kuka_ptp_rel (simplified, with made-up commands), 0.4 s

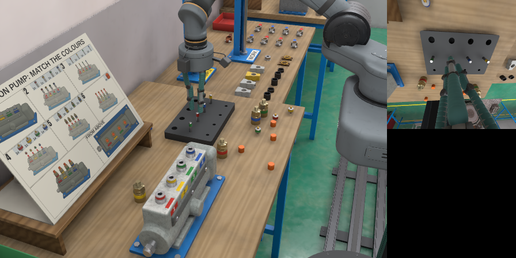R joints 43 -43 46 98 -11 41 -54, 569 -109 842, 0 0 -100, 69 -73 0, 21. Torso joints 753. Base. Camera 182 950 1512, 30 -78 -56, -94 -34 -3

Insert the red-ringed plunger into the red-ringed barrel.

PTP_REL {A1 0.07, A2 -0.13, A3 2.50, A4 0.03, A5 0.82, A6 -3.00, A7 0.88}
